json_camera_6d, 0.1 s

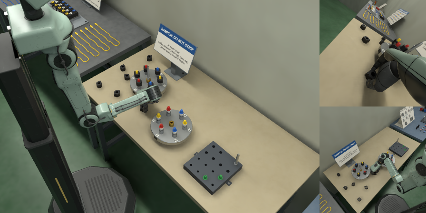R -94 4 1911, 0 65 76, -38 -70 61, 19, tips 19 30 149, 20 83 150, 8 53 89, -13 48 79. Base. Camera 2328, 0 -66 -75
{"arm": {"position": [-0.094, 0.004, 1.911], "rotation": [-0.924, 0.292, -0.246, -0.382, -0.699, 0.605], "gripper": 0.019, "thumb": [0.019, 0.030, 0.149], "index": [0.020, 0.083, 0.150], "middle": [0.008, 0.053, 0.089], "ring": [-0.013, 0.048, 0.079]}, "base": [0.000, 0.000, 0.000]}

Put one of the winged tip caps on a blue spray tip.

{"arm": {"position": [-0.094, 0.004, 1.911], "rotation": [-0.924, 0.291, -0.249, -0.383, -0.696, 0.607], "gripper": 0.013, "thumb": [0.020, 0.033, 0.149], "index": [0.020, 0.080, 0.150], "middle": [0.007, 0.053, 0.090], "ring": [-0.013, 0.049, 0.080]}, "base": [0.000, 0.000, 0.000]}
